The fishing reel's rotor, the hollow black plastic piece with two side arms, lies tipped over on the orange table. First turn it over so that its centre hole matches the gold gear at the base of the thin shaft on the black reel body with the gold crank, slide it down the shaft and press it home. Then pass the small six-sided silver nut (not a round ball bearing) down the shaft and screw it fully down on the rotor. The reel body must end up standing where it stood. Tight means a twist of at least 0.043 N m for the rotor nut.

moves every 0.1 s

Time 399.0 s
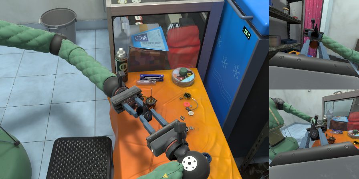C545 R508657378448503585584488552031e422696297 L504663384547470417415511448030e398695525

L499498501500500500490
hold
hold
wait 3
R499499500499499500516
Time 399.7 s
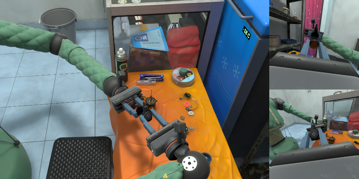C545 R507657378448503585584488552031e422696297 L504663384547470417415511448030e398695526

hold
hold
hold
R500497500
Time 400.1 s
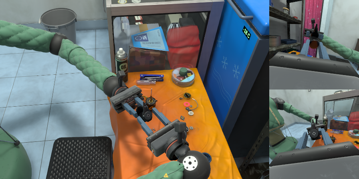C545 R508657378447504585584488553047e423696297 L504663385547470417415511448030e398695526

R501497498
R504495494 L500499502500499500500
R508493489499500499500 L500499505500498501500
R513491490496501499500 L501500512502495504500
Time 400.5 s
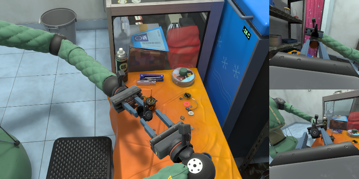C545 R510655375447505585584489553047e424693296 L505664386549471418416510446030e397696526

R516491498492502498500 L503500522504490507500
R519493513487503496500 L506501532506485511500
R520496530483505494500 L506502540507482514500
R522498542479506493500 L506503546508480516500e479515508
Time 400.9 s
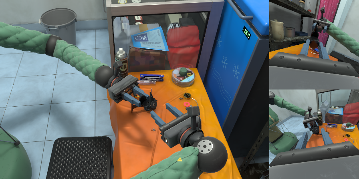C545 R519654382453525584586494550047e431683298 L507665400570489430429503429030e389701530

R522499548476507492500 L506504549509479516500e483512506
R522499549475507492500 L506504548509479516500e489507505
R522499549476507492500 L506505547509480516500e495500505
R520499545478506492500 L505507541508482514500
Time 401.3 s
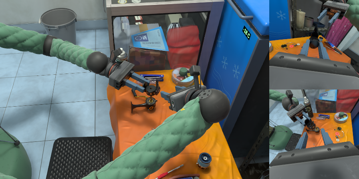C545 R529654402464557574590501543047e441667307 L510668420587515453452499412030e384703533

R517498538481505493500 L503510533506486511500
R512498527486504495500 L502514522504490508500
R507499516492503497500 L501514511502495504500
R503499507496502498500 L500512503501498502500
